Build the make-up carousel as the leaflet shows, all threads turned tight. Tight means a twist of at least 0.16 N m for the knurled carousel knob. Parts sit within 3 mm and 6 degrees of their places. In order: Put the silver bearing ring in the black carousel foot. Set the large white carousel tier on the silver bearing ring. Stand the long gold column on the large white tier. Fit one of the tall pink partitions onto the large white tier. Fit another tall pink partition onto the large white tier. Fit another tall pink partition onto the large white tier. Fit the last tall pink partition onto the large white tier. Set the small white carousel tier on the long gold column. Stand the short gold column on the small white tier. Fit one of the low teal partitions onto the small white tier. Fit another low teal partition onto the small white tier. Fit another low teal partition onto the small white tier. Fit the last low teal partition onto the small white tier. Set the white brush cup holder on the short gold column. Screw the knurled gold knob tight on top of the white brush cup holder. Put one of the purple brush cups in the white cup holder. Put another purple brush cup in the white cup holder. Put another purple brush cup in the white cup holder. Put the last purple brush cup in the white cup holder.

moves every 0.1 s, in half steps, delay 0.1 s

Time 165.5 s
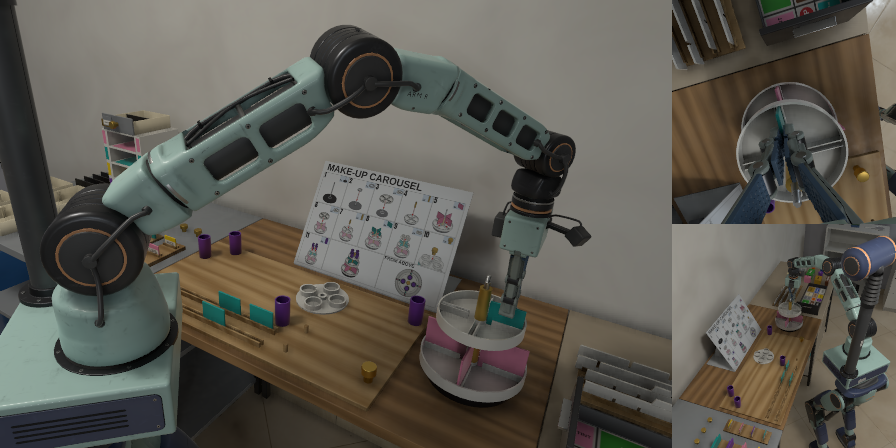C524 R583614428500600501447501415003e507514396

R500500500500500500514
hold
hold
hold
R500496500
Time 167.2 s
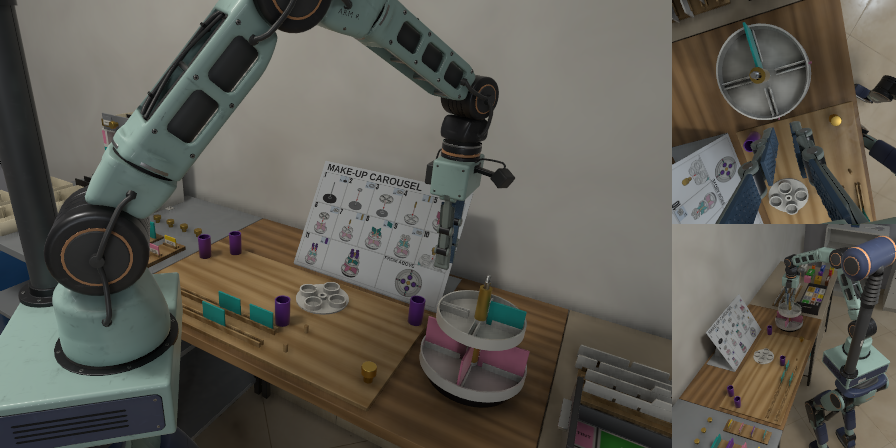C524 R549597442501600500447501415020e481490397

R404530535
R404528535500498500500
R401530534
R401530534
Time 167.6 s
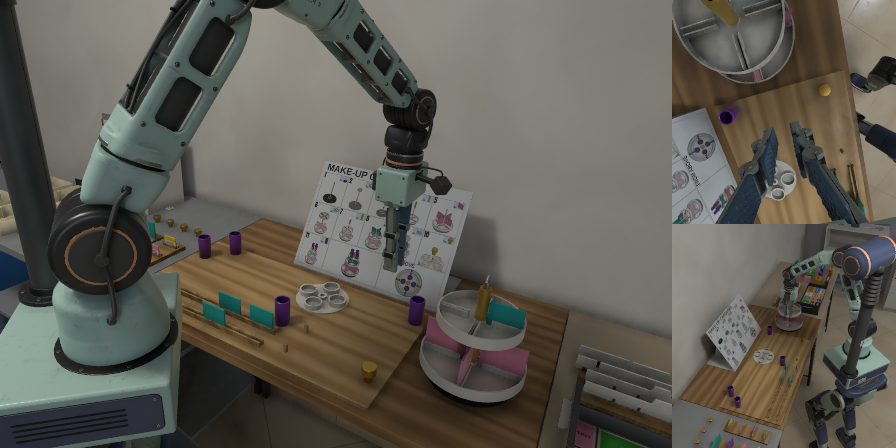C524 R528604449501600500448501415020e472485399

R404528535
R402528536
R400530537
R402530536
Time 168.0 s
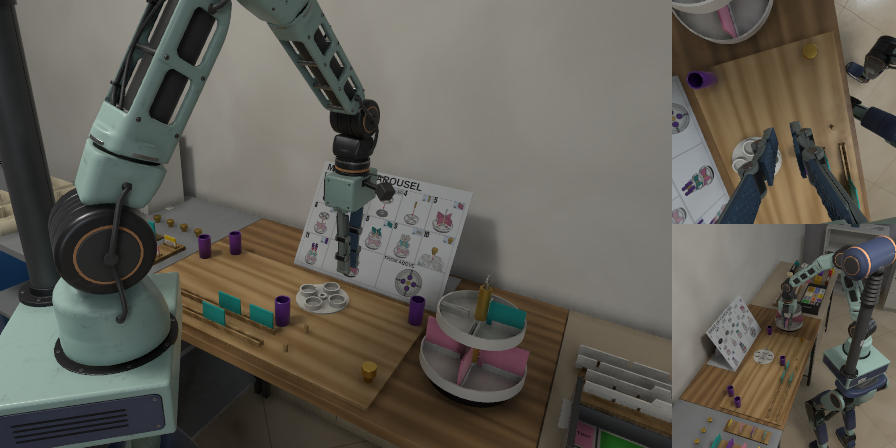C524 R506611456501600500448501415020e465483403

R402530536
R402528536
R401530534
R403530533
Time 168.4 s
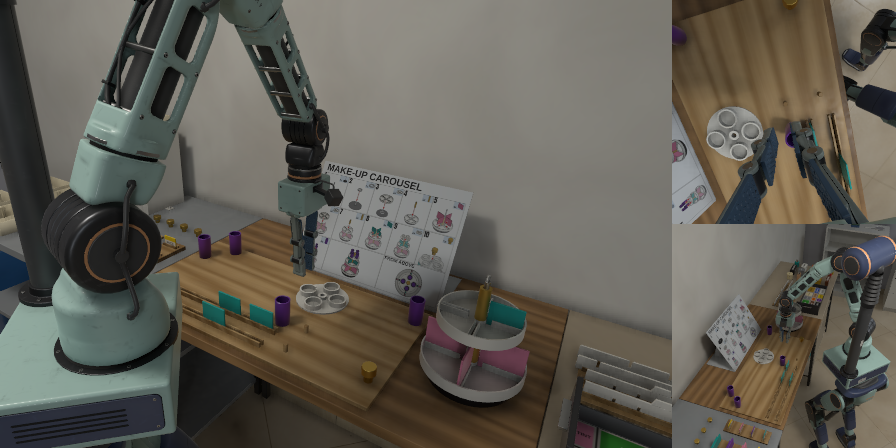C524 R484617464501600500448500415020e460483410

R401530534
R400532532
R403536529501498502500
R408538522
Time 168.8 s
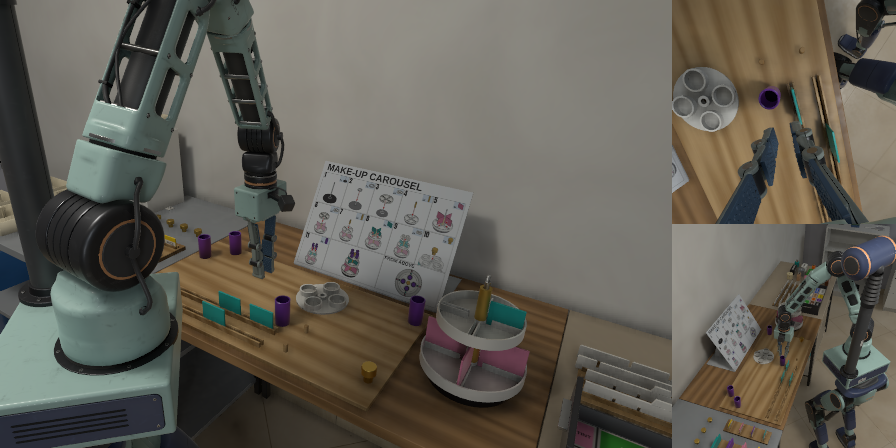C524 R462624471501600500448500415020e454486419

R426534513e484514532
R447526505
R476512500
hold
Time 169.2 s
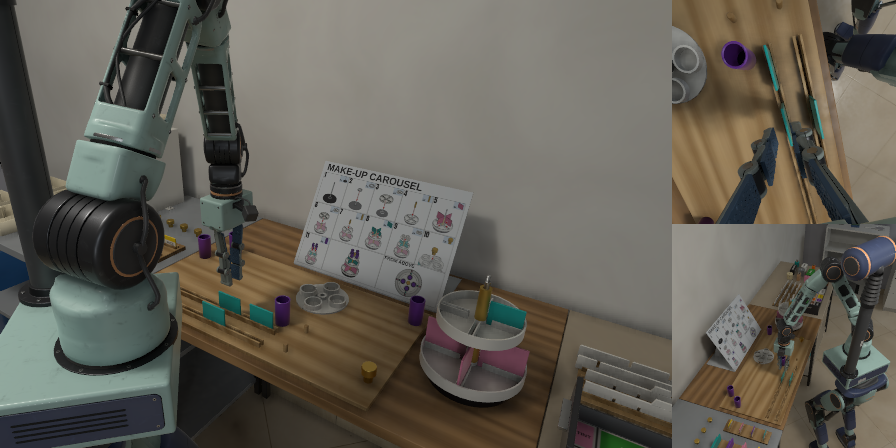C524 R448631473500600500449500414020e450488424

hold
hold
hold
R501528502
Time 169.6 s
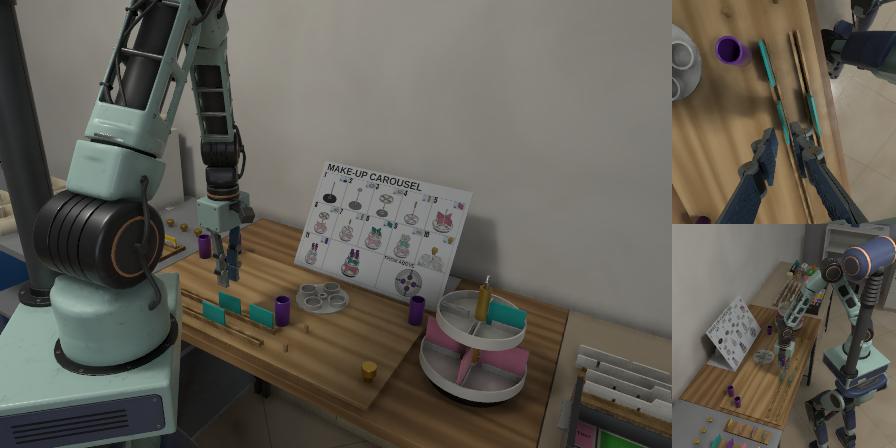C524 R448631473500600500449500414020e450488424

R501554502
R501560502
R500548500
R502528499
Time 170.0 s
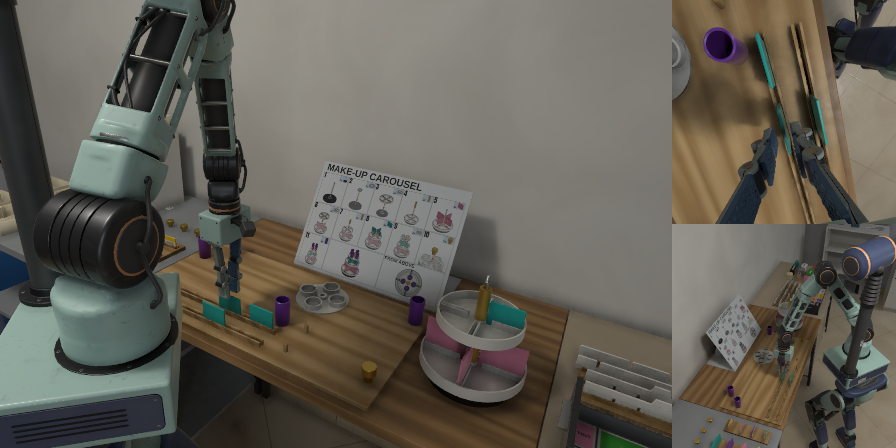C524 R448641473500600500449500414020e451495433

hold
hold
hold
R500500500500500500480
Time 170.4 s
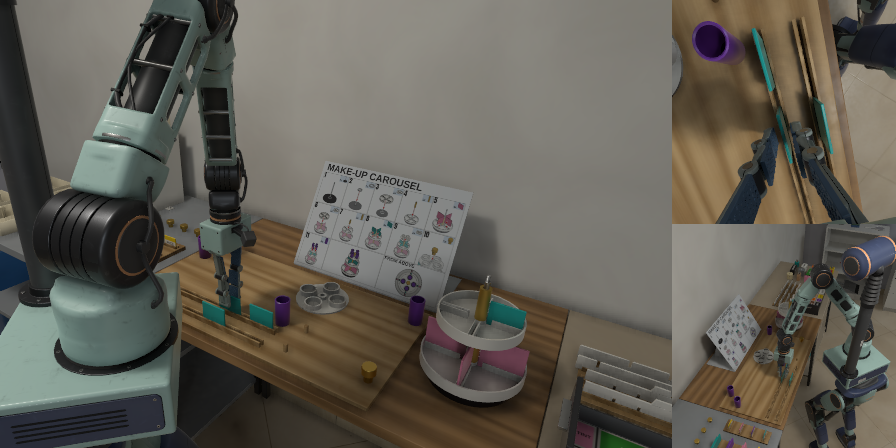C524 R448643473500600500449500414020e451495434

hold
hold
hold
hold
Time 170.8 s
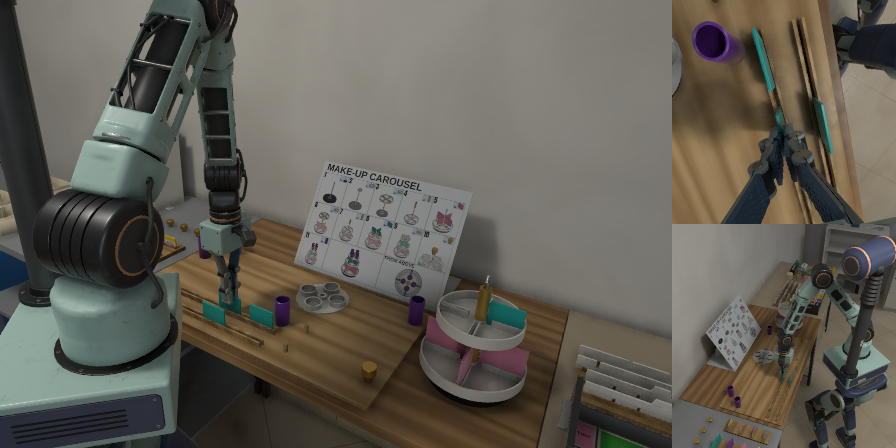C524 R448643473500600500449500414003e451495434

hold
R500486500
R500462500
R509438496
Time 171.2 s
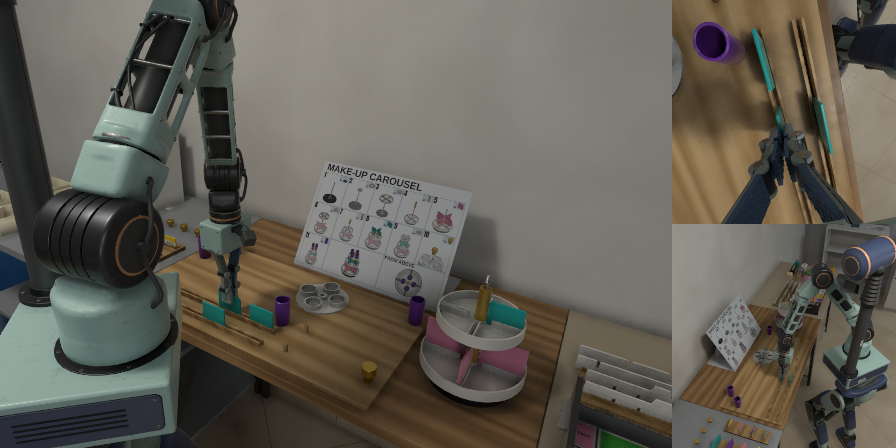C524 R448641473500600500449500414003e451493431

R524422486
R547426478
R572448470
R588466467
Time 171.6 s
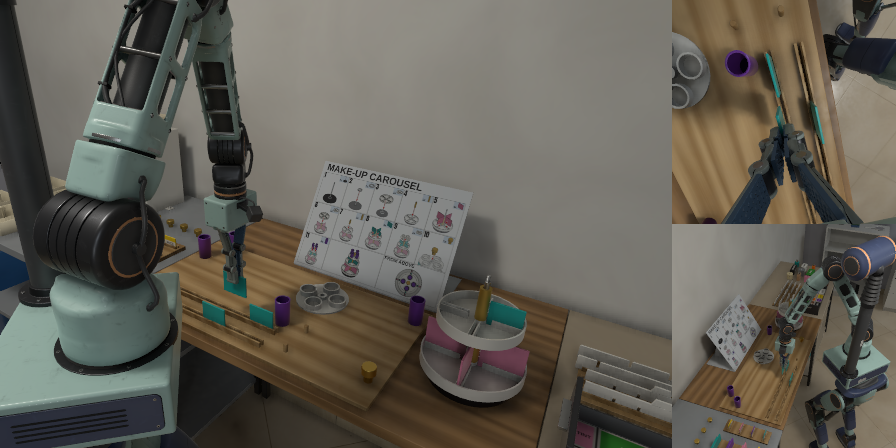C524 R456626470500600501449501414003e453485417

R595472466
R595474466
R593476467
R593476467
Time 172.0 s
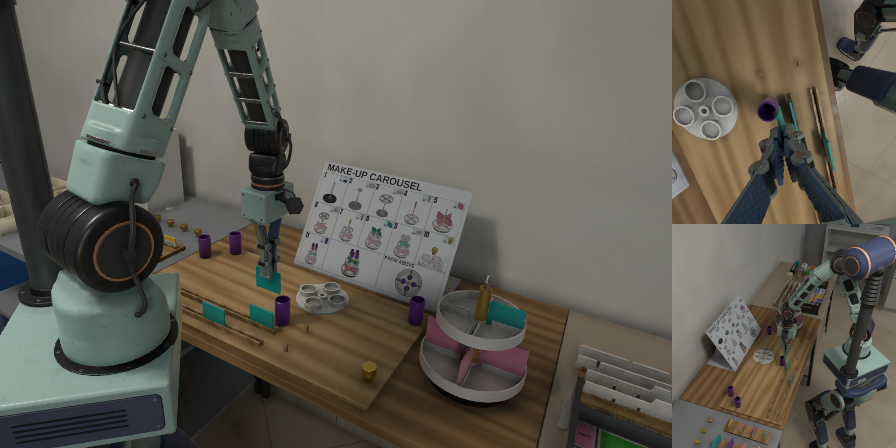C524 R476620463499600500449500414003e459483408

R595474466
R594474464499502498500e527498469
R592474465e526500472
R594476464
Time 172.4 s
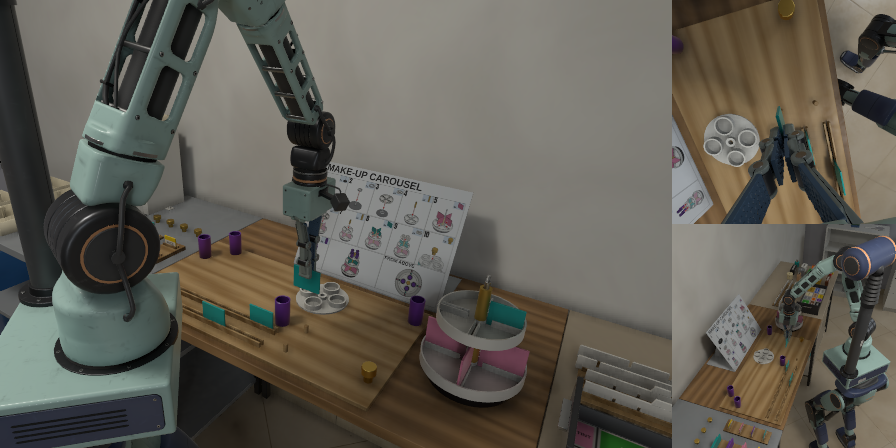C524 R497614455500600500448500415003e465482401

R595476466
R595476466
R594478468
R595482472
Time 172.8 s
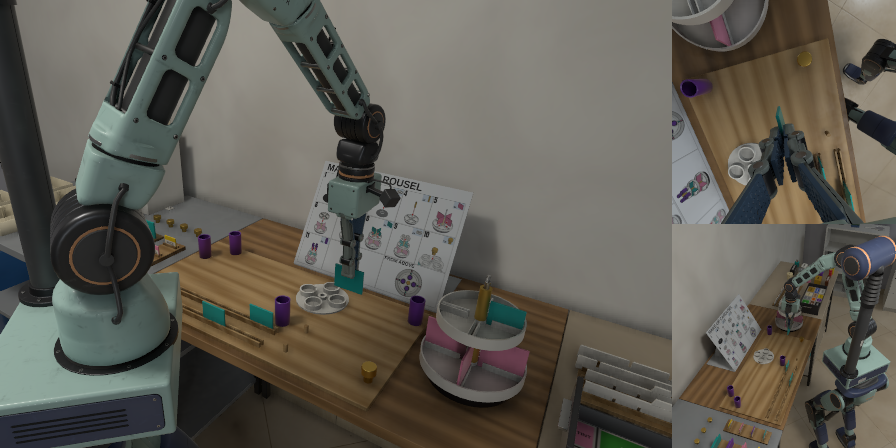C524 R518609448500600500448500414003e471484398

R596486474
R600488477
R600492481
R601496485
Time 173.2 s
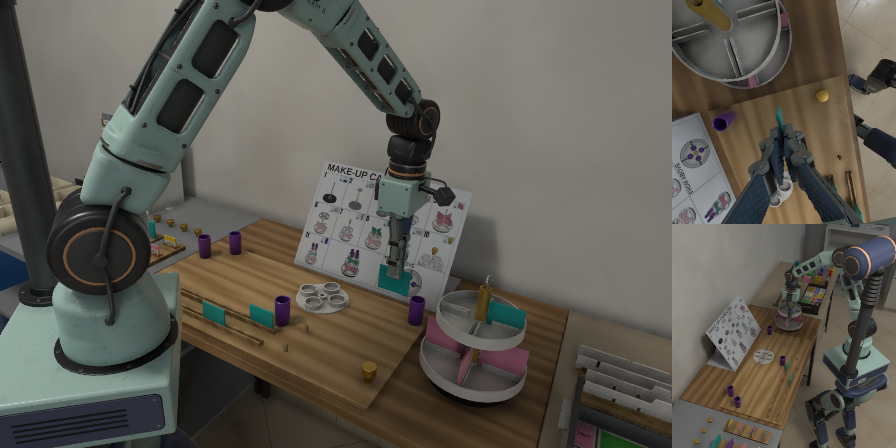C524 R540605443500600500448500414003e482490398

R599500488502502499500
R587500492
R565502493
R540502496
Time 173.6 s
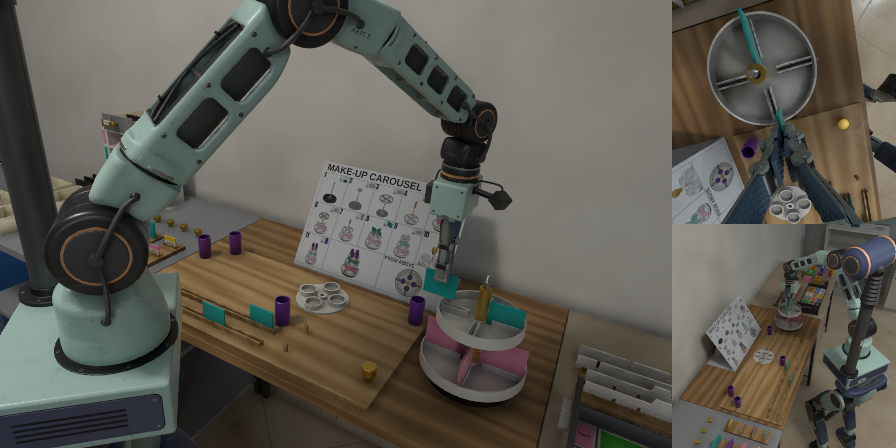C524 R560605441499600501447501415003e493499398

hold
R503500501499500498500
hold
hold
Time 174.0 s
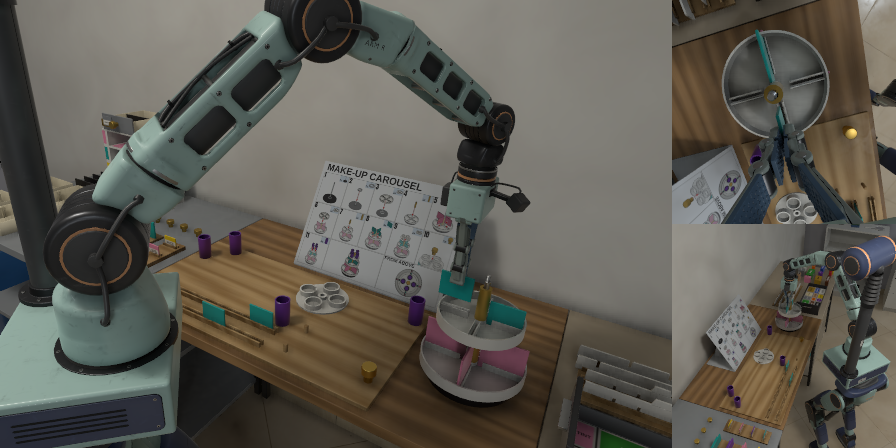C524 R563605440500600501448501415003e494500399

R508506494
R515512489
R511518490
R503522496
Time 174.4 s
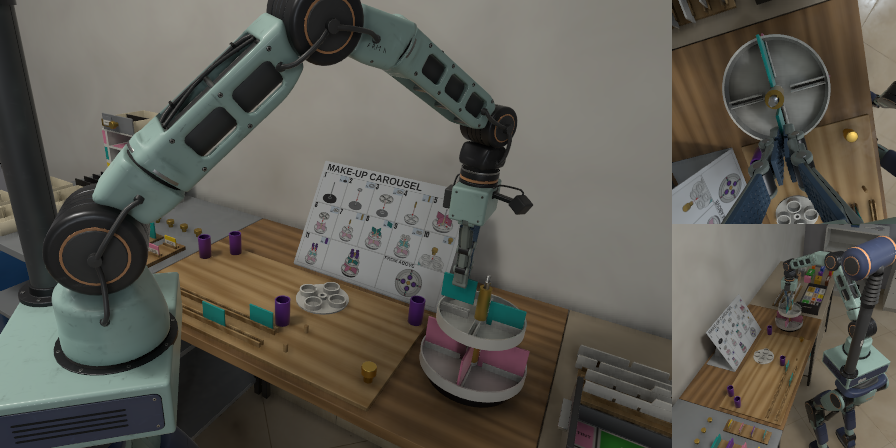C524 R565607439500600501447501415003e495501399

R498518501
R496514502500498500500
R498518501
R500522500
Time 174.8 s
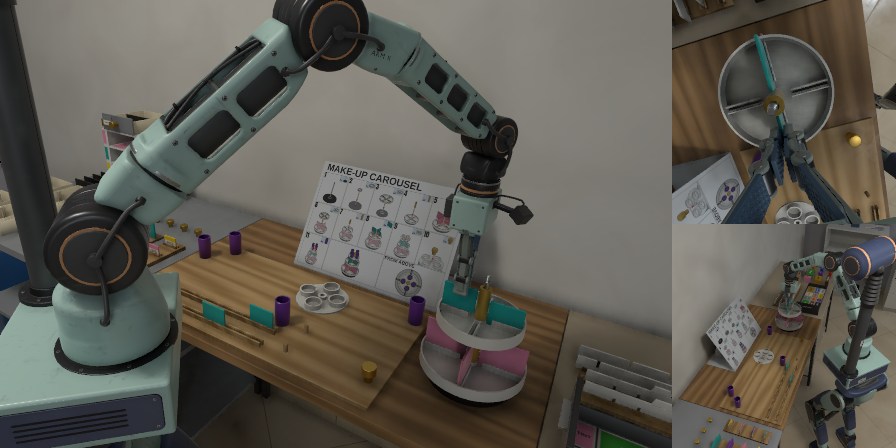C524 R565611439500600501448501415003e496503399

R502514499
hold
R500500500
hold
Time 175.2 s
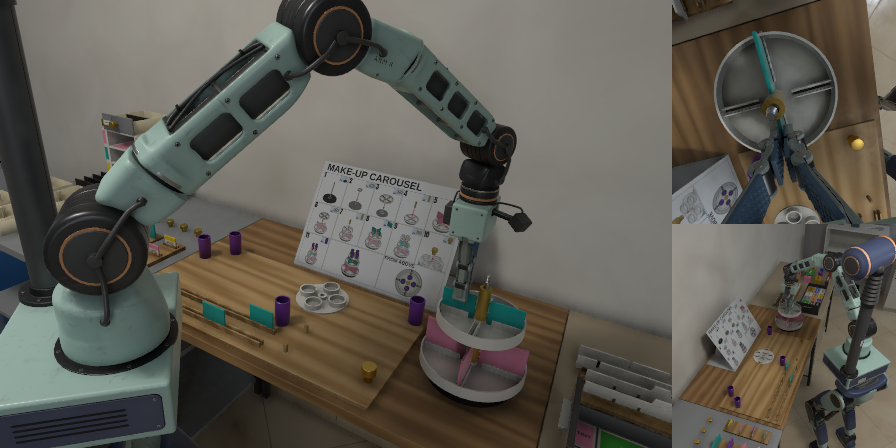C524 R565614439500600501448501414003e497503399

hold
R500500500500500500514
hold
hold
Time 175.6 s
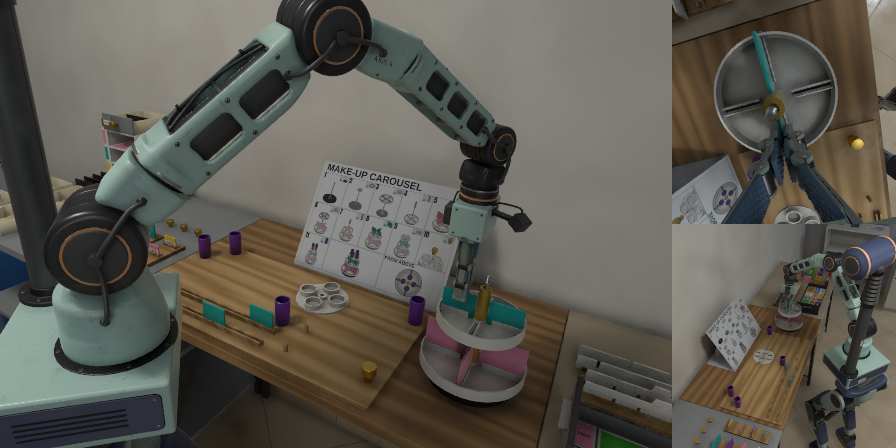C524 R565614439500600501448501414011e497503399

hold
hold
hold
R500490500
R498468501
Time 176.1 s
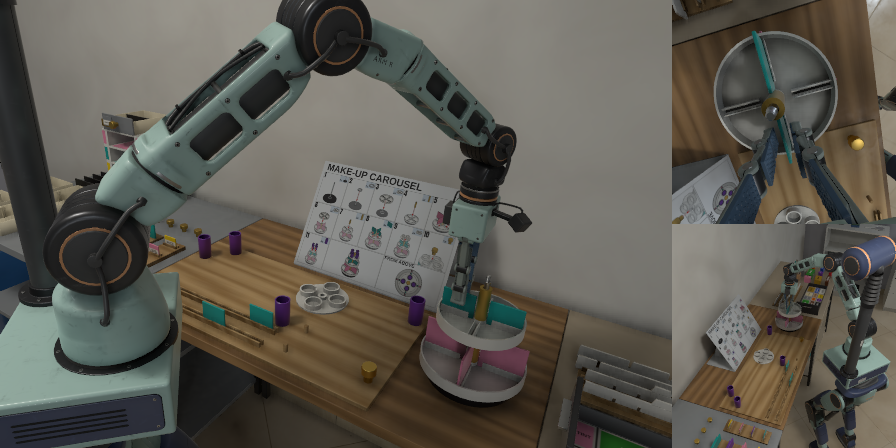C524 R565614439500600501448501414020e497503399

R486450502
R457446507
R428458512e449452487
R410486516
